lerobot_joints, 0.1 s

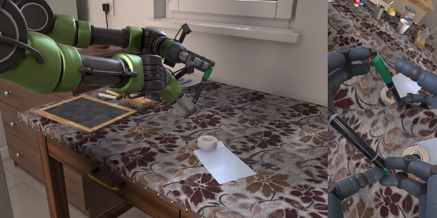R joints -3 -35 110 73 -23 55, 406 -194 92, 70 -17 -70, -48 -83 -28, 0, tips 0 -8 128, 12 12 132, -12 2 127. L joints -25 13 68 88 -85 16, 490 -197 186, 28 -91 -31, -88 -37 30, 31, tips 0 25 129, 12 -24 130, -12 -23 130. Torso joints 703. Camera -262 -691 418, 69 62 -37, 66 -75 -1
{"right_j1.pos": -2.7, "right_j2.pos": -35.1, "right_j3.pos": 109.6, "right_j4.pos": 72.8, "right_j5.pos": -22.6, "right_j6.pos": 55.0, "right_grip.pos": 0, "right_thumb_x.pos": 0.0, "right_thumb_y.pos": -7.6, "right_thumb_z.pos": 128.2, "right_index_x.pos": 11.5, "right_index_y.pos": 11.6, "right_index_z.pos": 131.8, "right_middle_x.pos": -11.5, "right_middle_y.pos": 1.9, "right_middle_z.pos": 127.3, "left_j1.pos": -24.7, "left_j2.pos": 12.5, "left_j3.pos": 68.1, "left_j4.pos": 88.2, "left_j5.pos": -85.4, "left_j6.pos": 16.3, "left_grip.pos": 25, "left_thumb_x.pos": 0.0, "left_thumb_y.pos": 24.6, "left_thumb_z.pos": 128.8, "left_index_x.pos": 11.5, "left_index_y.pos": -23.6, "left_index_z.pos": 130.0, "left_middle_x.pos": -11.5, "left_middle_y.pos": -23.3, "left_middle_z.pos": 130.4, "t1.pos": 703.3}

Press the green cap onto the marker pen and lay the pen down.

{"right_j1.pos": -2.6, "right_j2.pos": -35.1, "right_j3.pos": 109.6, "right_j4.pos": 73.1, "right_j5.pos": -22.6, "right_j6.pos": 54.7, "right_grip.pos": 0, "right_thumb_x.pos": 0.0, "right_thumb_y.pos": -2.4, "right_thumb_z.pos": 125.6, "right_index_x.pos": 11.5, "right_index_y.pos": 0.6, "right_index_z.pos": 124.8, "right_middle_x.pos": -11.5, "right_middle_y.pos": 1.1, "right_middle_z.pos": 127.0, "left_j1.pos": -24.7, "left_j2.pos": 13.3, "left_j3.pos": 66.7, "left_j4.pos": 88.7, "left_j5.pos": -85.9, "left_j6.pos": 16.7, "left_grip.pos": 21, "left_thumb_x.pos": 0.0, "left_thumb_y.pos": 22.6, "left_thumb_z.pos": 129.6, "left_index_x.pos": 11.5, "left_index_y.pos": -21.6, "left_index_z.pos": 130.1, "left_middle_x.pos": -11.5, "left_middle_y.pos": -21.3, "left_middle_z.pos": 129.7, "t1.pos": 703.3}
